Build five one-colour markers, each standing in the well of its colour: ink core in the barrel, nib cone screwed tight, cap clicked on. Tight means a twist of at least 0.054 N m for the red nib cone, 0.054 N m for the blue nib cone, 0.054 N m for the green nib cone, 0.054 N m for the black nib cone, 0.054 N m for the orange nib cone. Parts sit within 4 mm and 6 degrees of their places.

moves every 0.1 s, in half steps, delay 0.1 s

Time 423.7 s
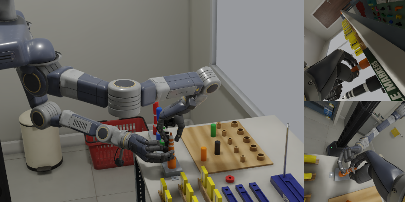C524 R513697611500600500404500529020t515530624i524564625m507565626r490540566l479539560e479639564 L511711610600505508492500600012t515468624i524440625m506440625r490457555l478458551e394704676

hold
hold
hold
hold
hold
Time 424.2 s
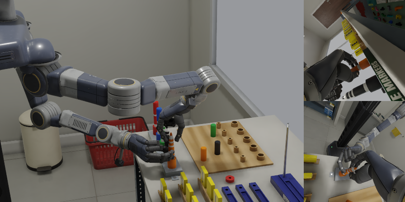C524 R513697611500600500404500529020t515530624i524564625m507565626r490540566l479539560e479638564 L511711610600505508492500600012t515467624i524440625m506440625r490457555l478458551e394704676

Re498516500
Re500528502
Rt500503500i500497500m500496500e500530504
R498498500500502500500t500505500i500495500m500494500
R498498500500504500500i500495500m500494500
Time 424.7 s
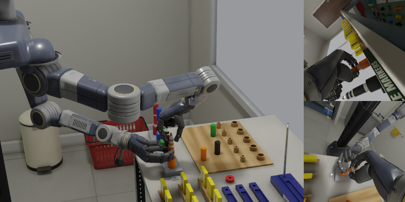C524 R513697611500600500404500529017t515531624i524563625m507563626r490540566l479539560e478643564 L511711610600505508492500600012t515467624i524440625m506440625r490457555l478458551e394703676

R498500500500508500500t500504500i500495500m500496500
R498498502500512500500t500503499i499498499m500498499l500500499
R498498500500522500500t501508497i499496498m499496497r500500498l501501498
R498498500500536500500t501513495i498495497m499494496r500500497l501500497
R498498498500562498500i499495498r500500497l501501497e471514459
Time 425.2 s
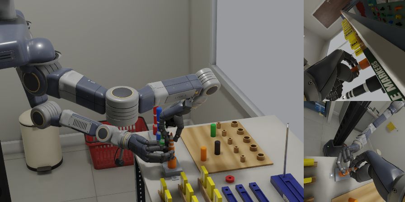C524 R513697610500600500410500543009t515535624i524559625m506559625r490540565l479539558e477644562 L511711610600505508492500600012t515467624i524440625m506440625r490457555l478458551e395703676

R496498496500590498500t501509497m500495498r500500497
R494498498500602500500t501507498i499496499r500500497l501500498e428520426
R494498498500606500500t502508498i499495499r500500497l500500498
R494498500500606500500t502510497m500494498r500500497l500500498e418514436
R496498502500606498500r500500497l500500498e420500444
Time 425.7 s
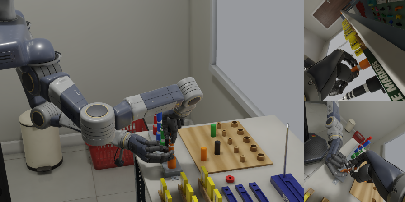C524 R513697610500600499477501597008t515536624i524559625m506559625r490540560l479540555e461649545 L511711610600505508492500600012t515467624i524440625m506440625r490457555l478458551e395703676

R496498502500600498500i499494498r500501497l500501498
R494498500502594498500l500501498e439476464
R494498500502588498500
R494498502502578500500r499501499l500501499
R496498504500572500500e494480496
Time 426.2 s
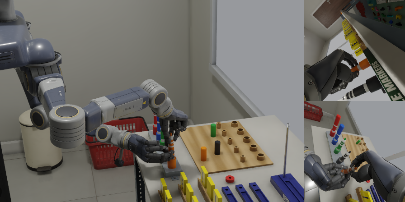C524 R512697610500600500562500579008t515536624i524558625m506558625r490541557l479541552e443644534 L511711610600505508492500600012t514467624i524440625m506440625r490457555l478458551e395704676

R496500504500572500500
R496500504500572500500r500502499
R496498502500574500500
R498498502500582500500e555516530
R498498504500594500500
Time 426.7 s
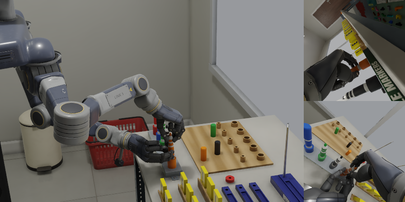C524 R512697610500600500598500520008t515536624i524558625m506558625r490543556l478542551e446643535 L511711610600505508492500600012t515467624i524440625m506440625r490457555l478458551e395703676

R500498504500602500500e594516565
R500498506500606500500
R498500504498606502500e593496585
R498500502498606502500e585450588
R500496500498580500500e556448562
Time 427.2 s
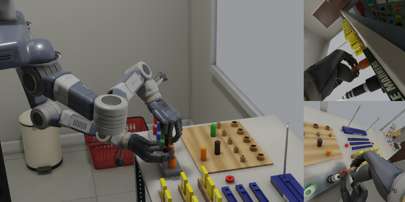C524 R512697611500600501572501431007t515536624i524558625m506558625r490543556l478542551e469646552 L511711610600505508492500600012t515468624i524440625m506440625r490457555l478458551e395704676

R498496500498536500500
hold
hold
Rt502508497i499496498m500495498
R498498502500494500500t501504499i499498499m500498499e500484500
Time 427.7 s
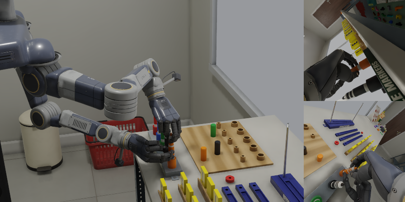C524 R512697611501600500552500414007t515536624i524558625m506558625r490543556l478542551e477640560 L511711610600505508492500600012t515468624i524440625m506440625r490457555l478458551e394704676

R498498502500486500500t500501500i500501500m500501500e496472492
R496498500500474500500t500499500i500502500m500502500e490466486
R496498500500456500500t500498500i500503500m500503500
R496498500500430500500t500497500i500503500m500503500
R494498500500408500500
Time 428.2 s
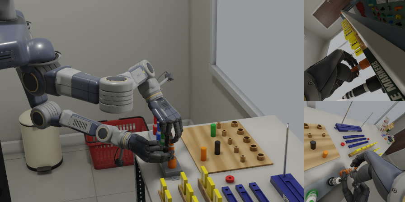C524 R513697611500600500574500432013t515533624i524561625m506561625r490543556l478542551e474633557 L511711610600505508492500600012t515468624i524440625m506440625r490457555l478458551e395703676

R494498498500396500500t500498500i500502500m500502500r500499502l500499501
R496498498500396500500t500498500r500497503l500499504e406482425
R496498500500406500500m500501500r500498506l500499503
R496498500502416500500r500499504l501499505
R500498500502424500500
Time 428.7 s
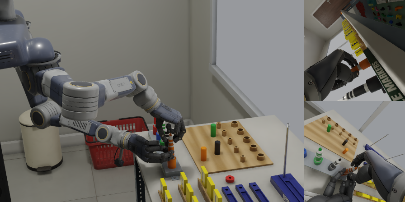C524 R512697611499600499598501519018t514530624i524563625m506564625r490540561l478540555e453628538 L511711610600505508492500600012t515468624i524440625m506440625r490457555l478458551e395703676

R500496498502432500500i500501500r500500502l501499504
R500496498502438498500r500500502
R502496498500440498500i500501501r500500502
R502498500500436500500r500500502l500500501e496574492
R500498502500430500500r500500502e506614500
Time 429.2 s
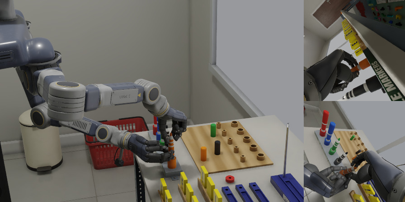C524 R512697610500600499568501573019t514530624i524565625m506564625r490540564l479539559e445627534 L511711610600505508492500600012t515468624i524440625m506440625r490457555l478458551e395703676

R498498500500426500500r500500502e516606512
R498500500500414500500
R498500502500400500500
R498498502500394498500e580506552
R500498502500394498500
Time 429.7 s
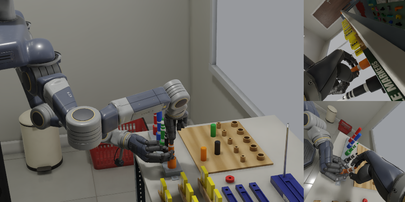C524 R513697610500600500493500600019t514530624i524565626m506564625r490540566l479539560e453649540 L511711610600505508492500600012t515468624i524440625m506440625r490457555l478458551e395704676

R500498502498394500500e582474568
R498500502498394500500e578466574
R498498502498394498500
R494498504498400498500e560460574
R494498502498436500500
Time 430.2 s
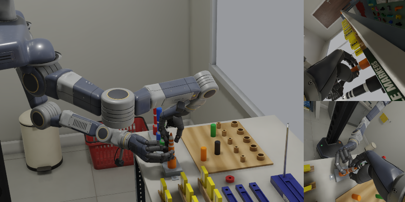C524 R513697611500600501412500547019t514530624i524565626m506564625r490540566l479539560e474644558 L511711610600505508492500600012t515468624i524440625m506440625r490457555l478458551e394704676

R498496500498478500500
R498498498
hold
Rt501502501i500495500m500497500
Rt501504501i500494500m500495500
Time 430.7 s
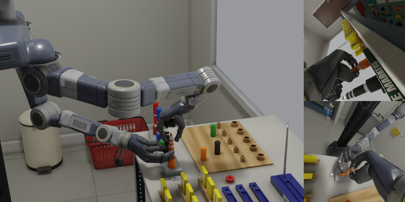C524 R513697610500600500404500529019t514530624i524564626m506564625r490540566l479539560e479639564 L511711610600505508492500600012t515468624i524440625m506440625r490457555l478458551e394704676

R498500502500504500500i500493499m500495500
R498500500500508500500t500502499i500497499m500499499
R498498498500512498500t500506498i499496499m500498499r500500499l500500499
R498498500500522498500t501511496i499494498m500495498r500500497l500500497e492498486
R498498500500534500500t501511497l501500497
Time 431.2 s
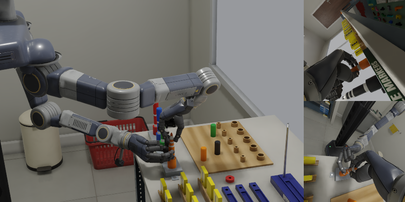C524 R513697610500600500407500537009t515534624i524558625m506560625r490540565l479539559e478640563 L511711610600505508492500600012t515468624i524440625m506440625r490457555l478458551e394704676

R498498498500562500500i499494498r500500497e469506457
R498498498500590500500m499495498r500500497l501501498
R496498496502604498500t502511497i498494498m499494498l501500498e432510424
R494498498502606498500r500500497l500500498
R494496500500606500500i498493498l500500498e420498434
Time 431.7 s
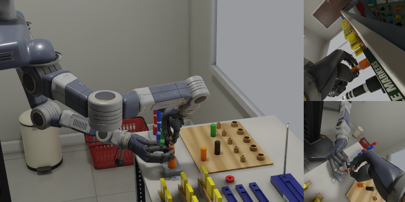C524 R513697610500600499457501590007t515536624i524558625m506559625r490540561l479540555e466641549 L511711610600505508492500600012t515468624i524440625m506440625r490457555l478458551e395704676

R494498502500606500500m500494497r500501497l500500498
R494498500500600498500e427468454
R496498500502592498500t502511496r500501498l500501498e447434472
R496498502502580498500
R496498502500566498500e488418504
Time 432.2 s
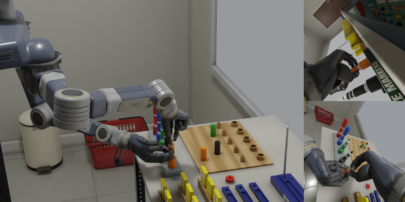C524 R512697610500600500548501588007t515536624i524557626m506558625r490541557l479540552e447633535 L511711610600505508492500600012t514467624i524440625m506440625r490457555l478458551e395703676

R496498502500558500500m500495498r499501499l500501499e500426514
R496498502500554500500e504456512
R494498504500554500500e504498502
R496498504502556500500e508536496
R498498502502558500500e512566494
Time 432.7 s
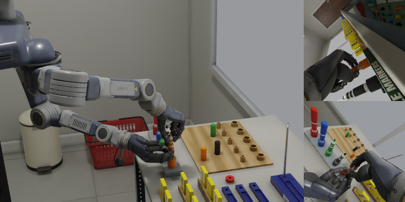C524 R512697610500600499586501551007t515536624i524557626m506558625r490542556l478541551e446619537 L511711610600505508492500600012t514467624i524440625m506440625r490457555l478458551e395704676

R498498502500562500500e524566501
R498498504498574500500
R498498504498588500500
R500500504500598498500e588524561
R500498504500604498500
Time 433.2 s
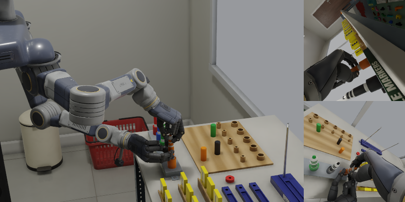C524 R512697611500600500598500482007t515536624i524557626m506558625r490542556l478541551e457633541 L511711610600505508492500600012t515468624i524440625m506440625r490457555l478458551e395704676

R500498504498606500500e591516587
R498500502498606502500e577476590
R498498502498574502500e548462565
R498496502498532500500
Rt501508498i499494498m500496499r500501499
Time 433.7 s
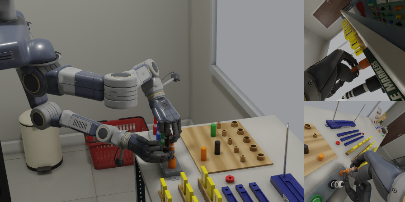C524 R513698611500600500553500415007t515536624i524557625m506558625r490542556l478541551e477632561 L511711610600505508492500600012t515467624i524440625m506440625r490457555l478458551e394704676

Rt501507498i499495498m500497499
Rt501506498
R498498502500494502500t500503499i499498499m500499499
R498498502500488500500t500501500i500501500m500501500r500499500
R496498500500478500500t500499500i500502500m500502500
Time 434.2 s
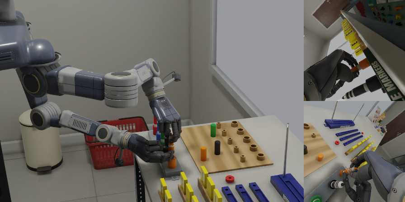C524 R513697611500600500554500416009t515534624i524558625m506559625r490543556l478541551e477632562 L511711610600505508492500600012t515467624i524440625m506440625r490457555l478458551e394704676

R496498500500464500500t500498500i500503500m500503500e481484473
R496498500500438500500t500496500i500504500m500504500
R494500500500412500500e440474434
R494498500502398500500i500504500r500499502l500499502
R494498498502396500500i500502500r500499506l500499503e408478425
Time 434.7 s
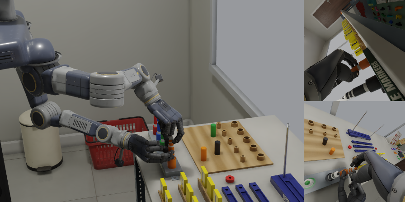C524 R512698611500600500591500459018t515530624i524563625m506564625r490542556l478541551e469627551 L511711610600505508492500600012t515467624i524440625m506440625r490457555l478458551e394704676

R496496498500404498500t500499500r500499505l501498506
R498498500500416500500e433470460
R498500500502424500500r500500502l500500503e454454485
R500498500502434500500r500500502l500500502e466468487
R500496498502442500500r500500502
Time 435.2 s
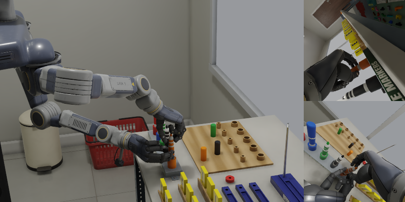C524 R512698610500600499591501540020t515530624i524564625m506564625r490540562l478539557e449618539 L511711610600505508492500600012t515467624i524440625m506440625r490457555l478458551e395704676

R500496498500446500500r500500502l500500502
R502498498500446498500r500500502e487560480
R500498500500438498500r500500502l501500501e491612478
R498498500500432500500
R498498500500426500500
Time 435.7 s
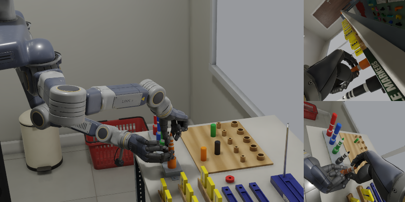C524 R513697610500600500556500583020t515530624i524564625m506564625r490540565l479539559e445630534 L511711610600505508492500600012t515468624i524440625m506440625r490457555l478458551e395704676

R498500502500414500500
R500500502500402500500e565538540
R500500502500394498500
R500498502498394498500e584502564
R498498502498394500500
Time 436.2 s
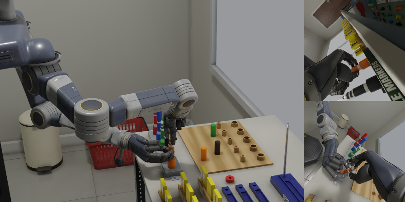C524 R513698610500600501471499596020t515530624i524564625m506564625r490540566l479539560e458644542 L511711610600505508492500600012t515468624i524440625m506440625r490457555l478458551e395703676

R498498502498394500500e576486578
R496498502498394498500
R496498502498402498500e558470574
R496498500498440500500
R496496500498480500500
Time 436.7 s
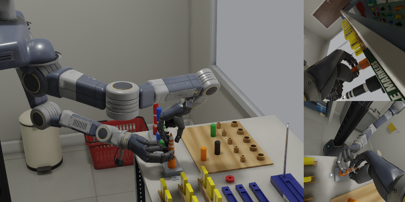C524 R513697611500600501406500533020t515530624i524564625m506564625r490540566l479539560e477640562 L511711610600505508492500600012t515467624i524440625m506440625r490457555l478458551e394704676

hold
hold
hold
Re500510502
Re502520504
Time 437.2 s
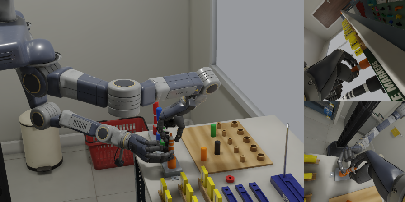C524 R513697611500600500404500529020t515530624i524564625m506564625r490540566l479539560e479639564 L511711610600505508492500600012t515468624i524440625m506440625r490457555l478458551e394704676

Rt500501500i500498500m500499500e500530504
Rt500505500i500495500m500495500
R498498498500502498500i500495500
R498498500500506498500t500504500i500495500m500495500
R498498500500512500500t500503500i499498500m500499500
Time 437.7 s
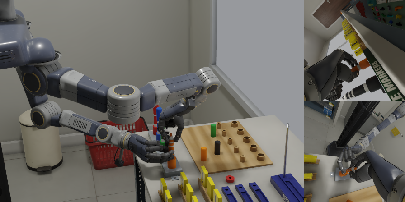C524 R513697610500600500405500531011t515534624i524560626m506560625r490540566l479539560e478643563 L511711610600505508492500600012t515467624i524440625m506440625r490457555l478458551e395703676

R498498500500522500500t501508497i499496498m500496498r500500499l500500499
R498498500500532500500t502515494i498493497m499493496r500500497l500500497
R498500498500556500500t502519492i498490496m499490495
R496500496500584500500t502518493r500500497l501500497e450516439
R496498496500600498500r500500497
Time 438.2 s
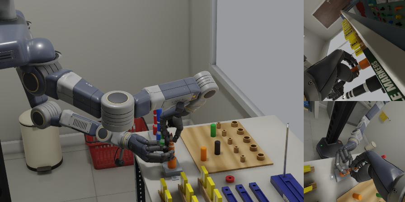C524 R513698610500600500423500564007t515537623i524558625m506559625r490540563l479539557e474646558 L511711610600505508492500600012t515467624i524440625m506440625r490457555l478458551e395703676

R496496498500606498500l501501498e422520428
R494498500500606500500r500500497l500500498
R494498500500606500500l500500498e418506442
R494498502500602498500r500501497l500500498
R494498502500596498500e437478462
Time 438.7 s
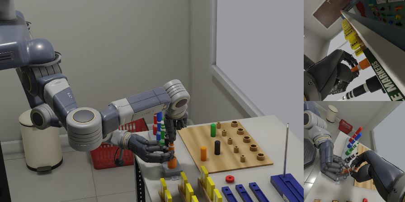C524 R513698610500600499512501599006t514537623i524558625m505559625r490540559l479540554e453650540 L511711610600505508492500600012t514467624i524440625m506440625r490457555l478458551e395704676

R496498502502588498500
R496498502502578498500r499501499l500501499
R496498502500574500500e490472492
R494500502500572500500
R496500502500572500500r500501499l500501499
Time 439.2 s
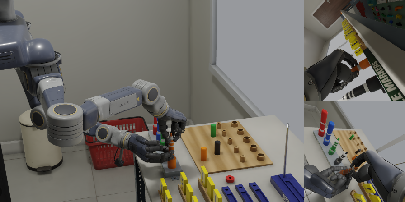C524 R512698610500600500579500561006t514537623i524558625m505558625r490542557l478541552e442643533 L511711610600505508492500600012t514467624i524440625m506440625r490457555l478458551e395704676

R496498504500574500500
R498498504500580500500
R498498504500592500500
R498498504500600500500e590520561
R500498504500604500500
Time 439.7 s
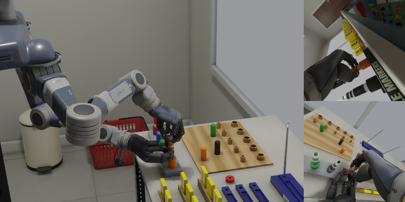C524 R512698611500600500599500487006t514537623i524558625m505558625r490542556l478542551e453646539 L511711610600505508492500600012t514467624i524440625m506440625r490457555l478458551e394704676

R500500504498606500500e595506587
R498500502498608502500e589462589
R500498500498588502500e564444568
R498496500498544500500
hold
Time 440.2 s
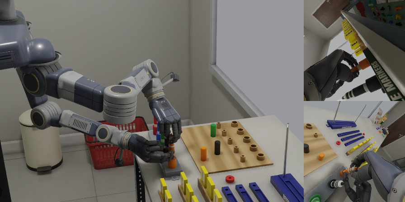C524 R513698611501600500553499415006t514537623i524558625m505558624r490542556l478542551e476642559 L511711610600505508492500600012t514467624i524440625m506440625r490457555l478458551e395704676

hold
Lt503482494i499509497
R498498502500498500500t501509497i499494498m500495498
R498498502500492500500t500501500i500499500m500499500e498484496
R498498500500482500500t500499500i500501500m500501500e494466488
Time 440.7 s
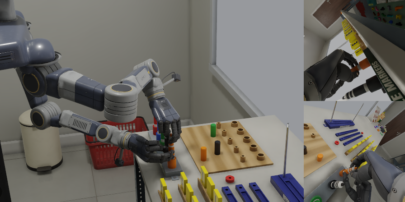C524 R513698611501600500553499415007t514536623i524558625m505558625r490542556l478542551e476641560 L511711610600505508492500600012t515467624i524440625m506440625r490457555l478458551e394704676

R496498500500468500500t500498500i500503500m500503500e485464478
R496498500500446500500t500498500i500504500m500504500
R496498500500420502500m500503500
R494498500500402502500
R494498498502394500500t500499500i500501500r500499502l500499501
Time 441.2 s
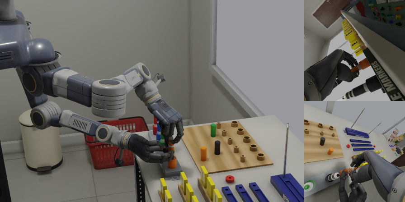C524 R512698611499600499588500453015t514533624i524562625m505562625r490542556l478542551e469633551 L511711610600505508492500600012t515467624i524440625m506440625r490457555l478458551e395704676

R496498498502398498500t501498500i500501500m500501500r500497503l500500503e406480433
R498496500500410498500t501497500m501501500r500499506l500499503
R498498502500420500500i500501500m501501500r500499504l501498506
R498498500502428500500r500500503
R500498498502436500500r500500502l500500503
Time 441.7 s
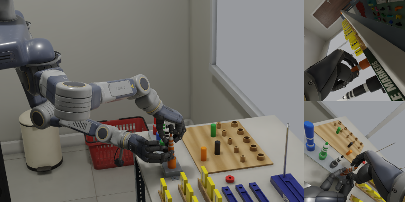C524 R512698610499600499592501538019t515530624i524564625m506564625r490540562l478539557e449628536 L511711610600505508492500600012t515467624i524440625m506440625r490457555l478458551e395704676

R500496498502440500500r500500502l500500502
R500496500502438500500r500500502
R500498500500432498500r500500502e498590494
R500498502500428498500r500500502e506624504
R498500500500422500500
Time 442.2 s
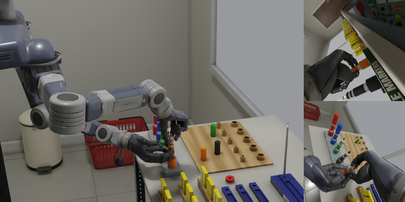C524 R512697610500600500553500584019t515530624i524564625m506564625r490540565l478539559e444635534 L511711610600505508492500600012t515467624i524440625m506440625r490457555l478458551e395704676

R498500500498408500500
R500498502498398500500
R500498504500394500500e582504556
R500500502500394500500e586482564
R500498500498394500500e584470572
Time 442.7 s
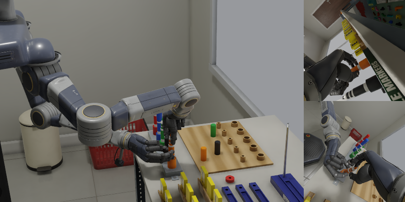C524 R513698610500600500465500594019t515530624i524564625m506564625r490540566l478539559e459649544 L511711610600505508492500600012t515467624i524440625m506440625r490457555l478458551e395703676

R498498502498394498500
R496498504500394498500e564472576
R494498504498412500500e548456563
R496496502498454500500
hold
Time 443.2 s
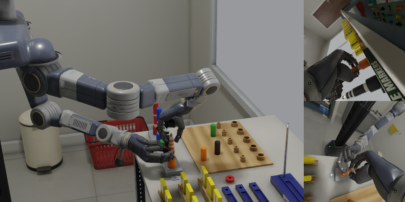C524 R513698611500600500405500531019t515530624i524564625m506564625r490540566l478539559e478640562 L511711610600505508492500600012t515467624i524440625m506440625r490457555l478458551e394704676

R498500498498498500500
hold
hold
hold
R496498500500502498500t500501500i500498500m500498500
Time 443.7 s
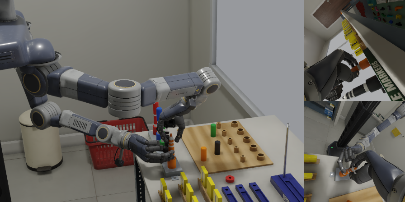C524 R513698611500600500404500529019t515530624i524564625m506564625r490540566l478539559e479639564 L511711610600505508492500600012t515467624i524440625m506440625r490457555l478458551e394704676

R498498500500504498500t500503500i500496500m500496500
R498498500500508500500i500496500
R498498500500514500500t500503500i500495500m500496500
R498498500500524500500i500496500m500496500e492500486
R498498500502536500500t500502501m500501500
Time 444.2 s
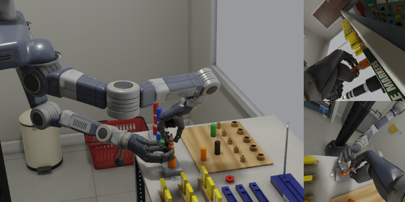C524 R513698610500600500407500537011t515533624i524559625m506560625r490540566l478539559e478640563 L511711610600505508492500600012t515467624i524440625m506440625r490457555l478458551e394704676

R498498498500558498500t500499501i499499500m500499500
R496498498500580498500t501506498i499496498m500496498r500500499l501500499e454508441
R496498498502588500500t501514495i498492497m499491497r500500497l501500497
R496498498502590500500t502519492i498490496m499489495e434508436
R496498500500590500500t502517493r500500497l501500497
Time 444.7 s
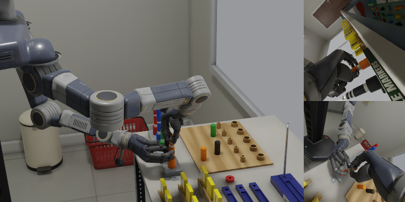C524 R513698610500600500451500587007t515536623i524556625m506559625r490540564l479539557e468642550 L511711610600505508492500600012t515467624i524440625m506440625r490457555l478458551e395704676

R494498500500590500500t502517494m500488495r500500497e432494448
R494498500500590498500l500500498
R496496500500590498500i498493498r500500497l500500498e439468462
R496496500502584498500t505518494m498487494l500500498
R498498500500578498500r500501497l500501498e476418493
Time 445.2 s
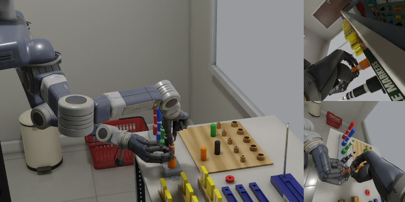C524 R512698610500600500533500594006t513536623i523553624m507560626r490540560l479539554e449638536 L511711610600505507493500600012t515467624i524440625m506440625r490457555l478458551e395704676

R498498502500570500500
R498498502500562500500t505518493i499495498m499484493l500501498
R498498500500556500500r500501499e506444516
R496498500498554500500t500516494i500499500m500483492l500501499e506494504
R498500498498558500500i500497499m500488495r499501499
